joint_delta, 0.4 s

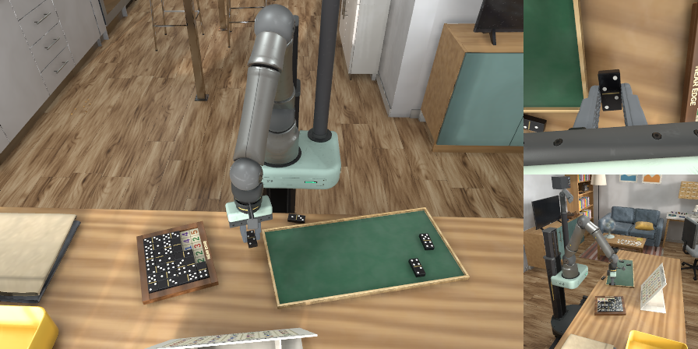R joints -2 18 -11 120 6 43 -30, 459 -57 66, 0 1 -100, 30 -95 -1, 24. Torso joints 410. Base. Camera 1161 41 912, -75 -7 -66, -7 100 -3

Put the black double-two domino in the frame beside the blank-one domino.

R594556473412519532354492 T499
